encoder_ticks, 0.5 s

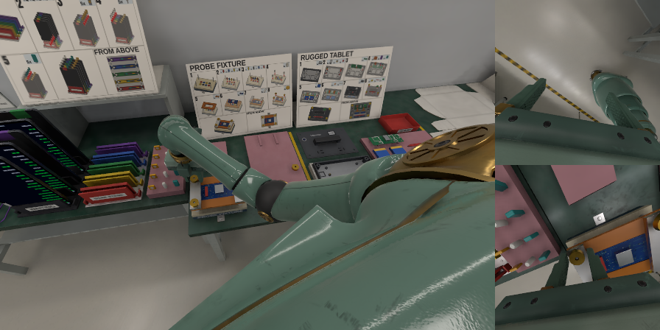R joints 35 -2 -19 80 60 -138 113, 500 -126 73, 1 0 -100, -65 -76 0, 34. L joints -3 112 -22 118 114 -62 40, 322 471 199, 0 0 -100, 0 -100 0, 110. Torso joints 371. Base. Head -38 53. Camera 113 -45 623, 47 -37 -80, -62 -79 0
2446,2020,1832,2955,2728,475,3335,34,2011,3326,1796,3394,3344,1345,2501,110,371,0,0,2048,1615,2656

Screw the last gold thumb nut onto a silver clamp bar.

2421,2059,1872,3064,2895,290,3161,34,2011,3326,1797,3395,3344,1345,2502,110,371,0,0,2048,1616,2656
